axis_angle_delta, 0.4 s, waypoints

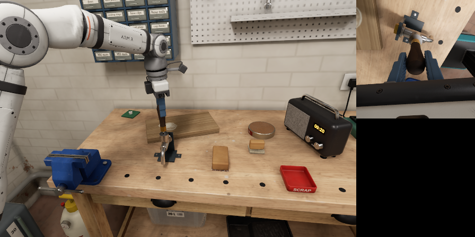R 503 -361 218, 0 0 -100, -98 -21 0, 29. Camera -171 -385 550, 88 -4 -48, -8 -99 -6

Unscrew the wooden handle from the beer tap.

position: 0.0 0.1 0.1; rotation: 0.00 0.00 1.00 13.6; gripper: 1.9
